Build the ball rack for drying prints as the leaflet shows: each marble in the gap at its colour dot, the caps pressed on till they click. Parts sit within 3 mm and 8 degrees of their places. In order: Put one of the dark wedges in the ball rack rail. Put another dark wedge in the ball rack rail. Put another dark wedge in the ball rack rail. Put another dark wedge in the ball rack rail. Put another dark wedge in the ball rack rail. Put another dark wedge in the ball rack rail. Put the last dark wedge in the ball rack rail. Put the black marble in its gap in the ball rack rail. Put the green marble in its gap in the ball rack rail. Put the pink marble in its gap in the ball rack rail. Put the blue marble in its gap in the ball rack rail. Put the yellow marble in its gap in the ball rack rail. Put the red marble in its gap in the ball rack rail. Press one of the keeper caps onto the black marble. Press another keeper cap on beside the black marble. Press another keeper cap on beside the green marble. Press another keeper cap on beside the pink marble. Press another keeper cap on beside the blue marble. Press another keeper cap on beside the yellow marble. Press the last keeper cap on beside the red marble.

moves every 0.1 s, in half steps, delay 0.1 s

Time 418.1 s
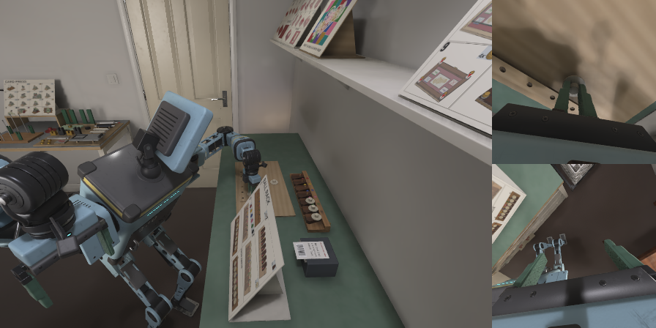C530 R419604322499600500453499412110e349579334 L505691502500600500544500410016e468640571

L525436497
L560444491
L595460488
L619476486
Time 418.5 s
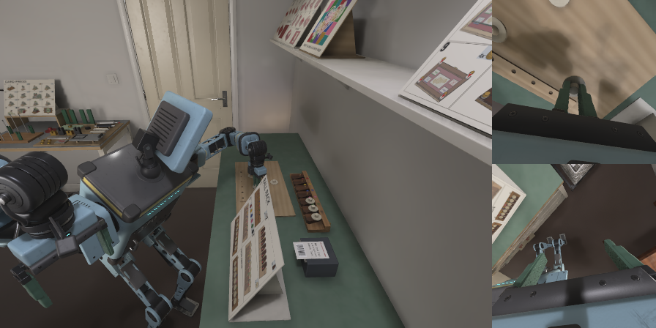C530 R419604322499600500453499412110e349579334 L514679501500600500544500410016e473640568

L629486487e573500442
L632494486e570498433
L633498485
L631510485
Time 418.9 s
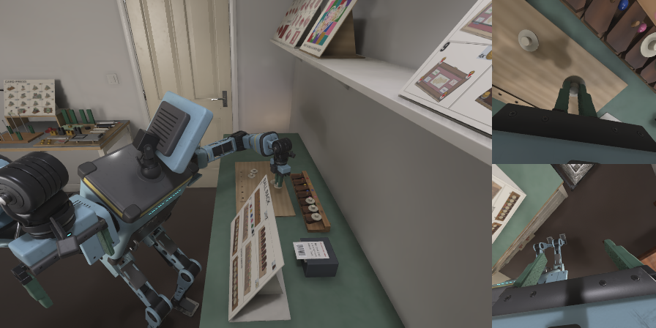C530 R419604322499600500453499412110e349580334 L546676498499600500544500410016e493641551

L627514487
L613520489501500498500
L594524490
L569522493500500497500
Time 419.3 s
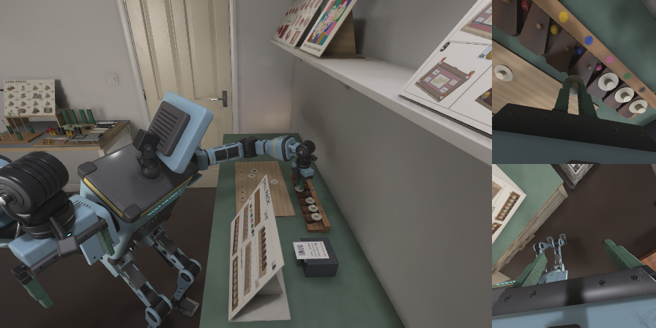C530 R419604322499600500453499412110e349580334 L568679495499600500544500410016e502641536

L544514496
L523506500
hold
hold
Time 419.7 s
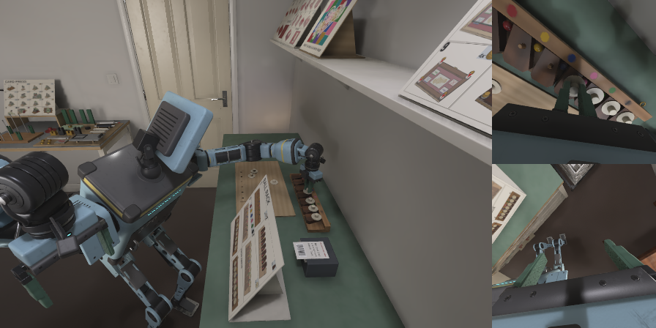C530 R419604322499600500453499412110e349580334 L576681494500600500544500410016e507641526

hold
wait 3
L500504500
L500508500
L500510500
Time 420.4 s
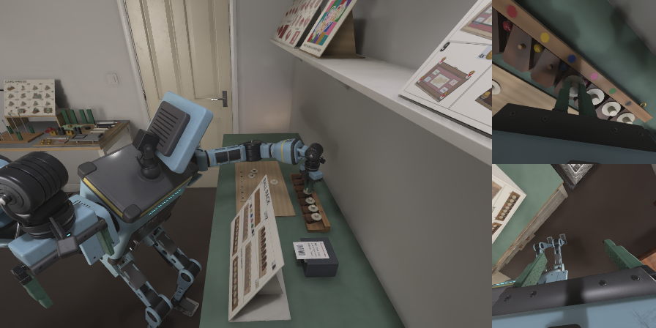C530 R419604322499600500453499412110e349580334 L576682494501600500544500410016e507641526

L500512500500500503500
L500512500
L501512498500500500500
L500512500
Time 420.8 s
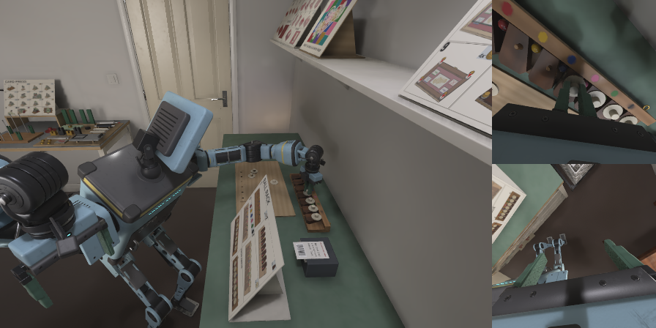C530 R419604322499600500453499412110e349580334 L576685494500600500544500410016e507642526

L500510500
L500510500
L500516500
L500520500
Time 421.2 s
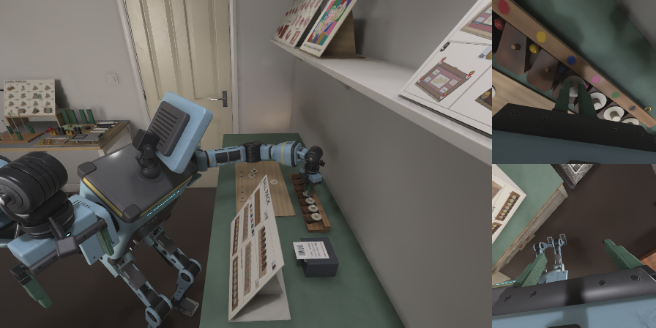C530 R419604322499600500453499412110e349580334 L576685494500600500544500410016e507643526

L500520500
hold
hold
L500512500502500501510
L500504500
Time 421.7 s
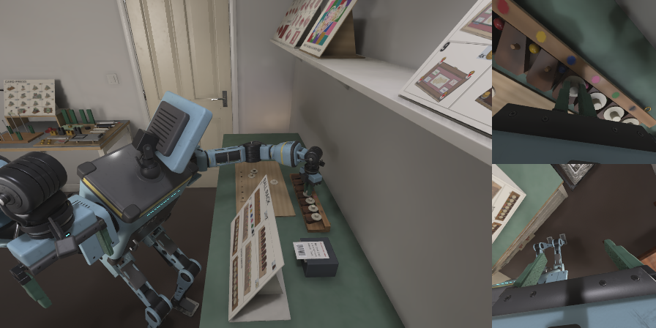C530 R419604322499600500453499412110e349580334 L576686494501600500544499410016e507643526

L502500497
L501498496
L500488497
L499474502
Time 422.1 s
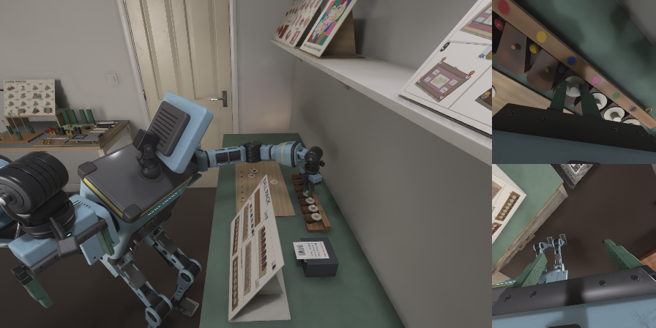C530 R419604322499600500453499412110e349580334 L576685494500600500544500410026e507643526

L491458511
L478452521
L453462544
L431480566
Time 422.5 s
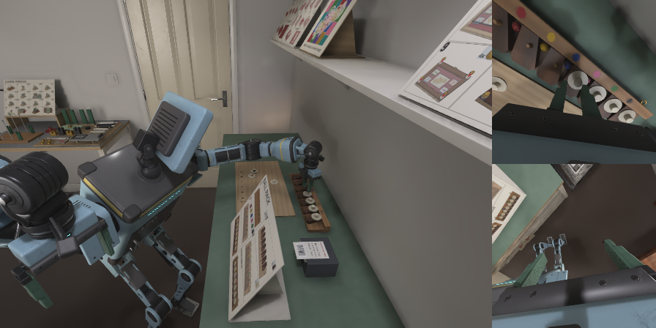C530 R419604322499600500453499412110e349580334 L573677497500600500544500410026e504640534

L416492582500500503500
L410500587500500503514
L411512585
L416526579
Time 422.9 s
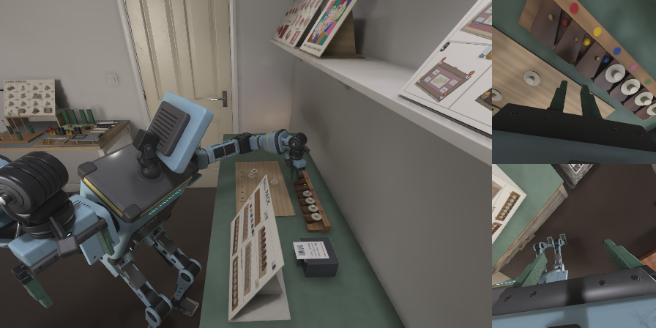C530 R419604322499600500453499412110e349580334 L554676515500600501544501410036e488641556

L427540568
L441546556
L461536538
L477522523
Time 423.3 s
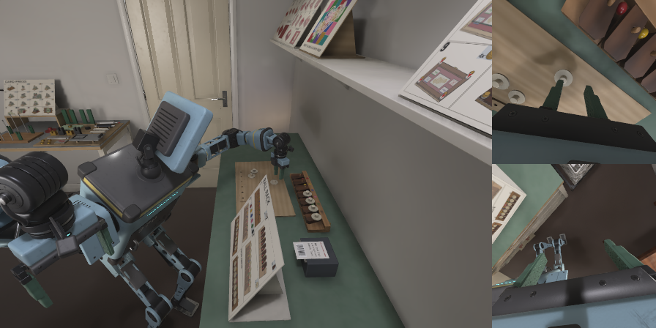C530 R419604322499600500453499412110e349580334 L540684529499600500544501410040e473640568

L490512510
L498504503
hold
hold
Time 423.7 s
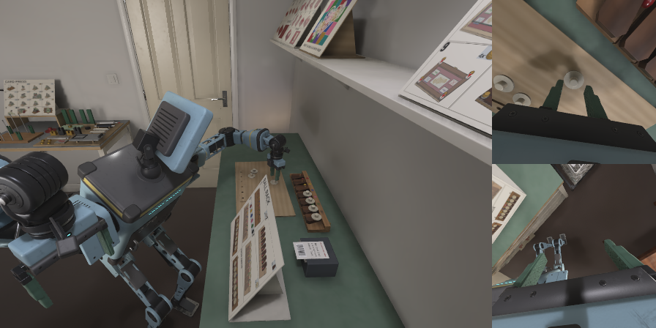C530 R419604322499600500453499412110e349580334 L538686530499600500544501410040e472640569

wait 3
L500506500501500498500
L499514502500502497500
L499524502
L500532500
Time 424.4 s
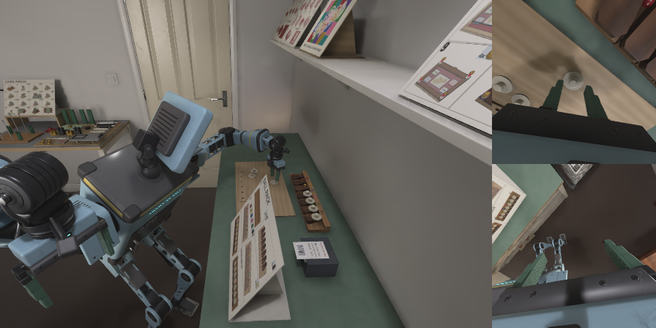C530 R419604322499600500453499412110e349580334 L538688531500600500544500410040e471640569

L500528500
L500518500
hold
hold
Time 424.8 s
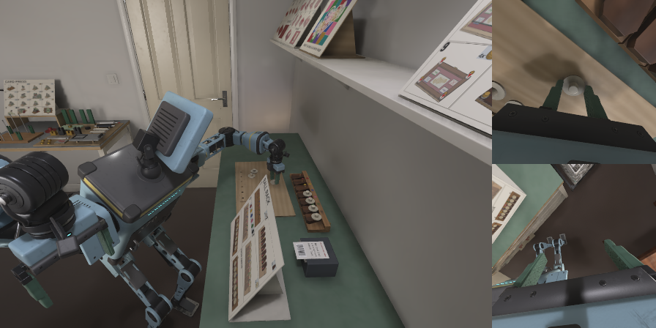C530 R419604322499600500453499412110e349580334 L538693531500600500544500410040e471640569

L499500502500500500460
hold
hold
hold
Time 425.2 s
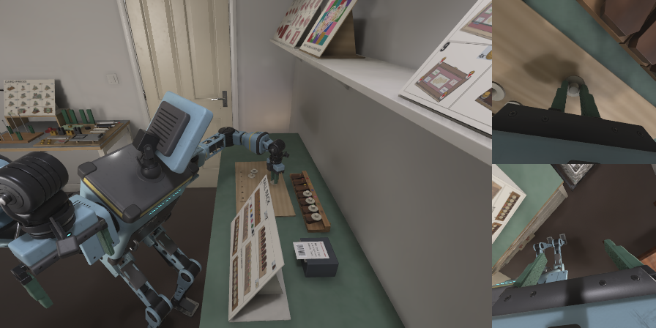C530 R419604322499600500453499412110e349580334 L538694531500600500544500410017e470640569

hold
hold
L500486500
L501470498
L511446493
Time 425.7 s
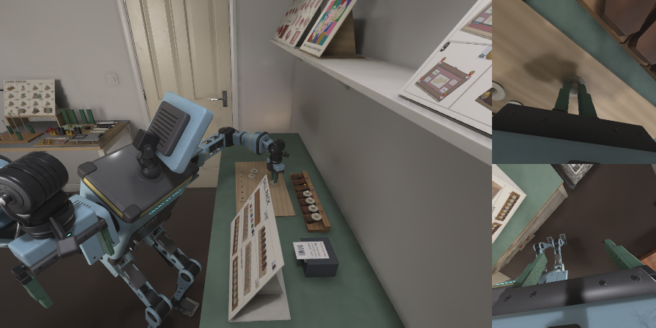C530 R419604322499600500453499412110e349580334 L538691531500600500544500410016e471640569

L525432484500498500500
L558440464e566504457
L589458447e592502430
L607480437e597500411
